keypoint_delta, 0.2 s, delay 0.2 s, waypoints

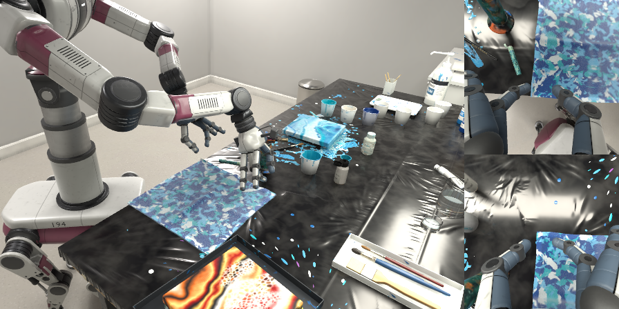R 119 555 822, 44 86 -26, -52 0 -86, 35, tips 0 -27 145, 23 103 129, 0 25 146, -23 103 129. L -92 554 980, 40 86 -32, -61 -1 -79, 35, tips 0 27 145, 23 -101 131, 0 -25 146, -23 -102 129. Camera 1396, 1 51 86, 100 -3 0

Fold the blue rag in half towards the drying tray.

R513541498489505496488506507t500500500i500500500m500501500r500500500 L514538504480510506485512513t500500500i500498498m500500500r500500500
